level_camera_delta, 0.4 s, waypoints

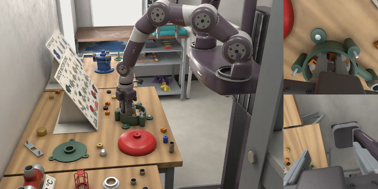R 139 382 1548, 0 100 1, 99 0 15, 94. L -72 636 1143, 0 100 1, -59 0 81, 18. Base. Camera 1545, 0 43 90, 100 1 0

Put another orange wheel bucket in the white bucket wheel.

R499500500500500500445 L500501501500500500515 B500500500
